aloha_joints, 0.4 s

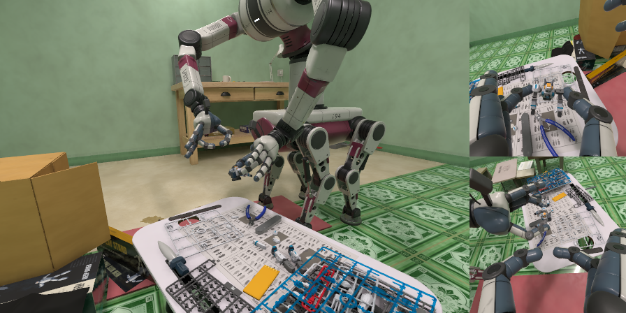R joints 107 -4 44 70 44 -11 -52, 546 191 464, -6 78 -62, 100 1 -9, 15, tips 0 -17 129, 23 99 132, 0 16 130, -23 99 132. L joints 74 44 57 96 -39 85 32, 528 306 412, 88 18 -44, 5 -96 -28, 46, tips 0 33 145, 23 -85 143, 0 -31 147, -23 -81 144. Torso joints 15. Camera 788 868 608, -39 -89 -24, -91 41 -3
[1.296, 0.762, 1.000, 1.672, -0.686, 1.485, 0.557, 0.37, 0.000, 0.033, 0.145, 0.023, -0.085, 0.143, 0.000, -0.031, 0.147, -0.023, -0.081, 0.144, 1.864, -0.064, 0.768, 1.216, 0.766, -0.195, -0.906, 0.12, 0.000, -0.017, 0.129, 0.023, 0.099, 0.132, 0.000, 0.016, 0.130, -0.023, 0.099, 0.132, 0.015]

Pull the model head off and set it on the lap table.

[1.369, 0.719, 0.967, 1.715, -0.670, 1.441, 0.418, 0.25, 0.000, 0.020, 0.142, 0.023, -0.085, 0.143, 0.000, -0.011, 0.142, -0.023, -0.081, 0.144, 1.851, -0.186, 0.770, 1.127, 0.820, -0.035, -0.836, 0.11, 0.000, -0.017, 0.129, 0.023, 0.103, 0.128, 0.000, 0.016, 0.131, -0.023, 0.103, 0.128, 0.015]
